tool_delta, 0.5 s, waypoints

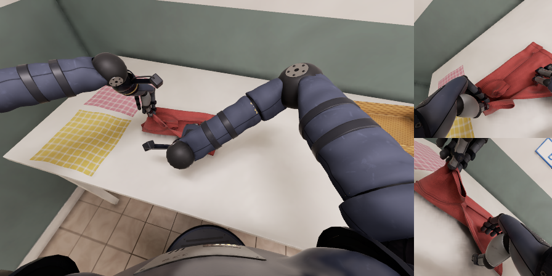R -58 531 354, 4 97 23, 15 -24 96, 55, tips 15 12 124, 21 82 126, 4 82 126, -13 83 122, -28 85 109. L -201 435 418, -3 99 -17, -15 -17 -97, 0, tips 14 -41 125, 22 -51 126, 2 -49 125, -13 -47 122, -28 -48 109. Base. Head -5 55. Camera 559, 0 82 57, 100 0 0

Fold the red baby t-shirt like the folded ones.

R494523508500500500501t500500500i500501500m500500500r500500500l500500500 L500500500t505466481i496521490m503510495r500501500l500500500 B500500500 E500500
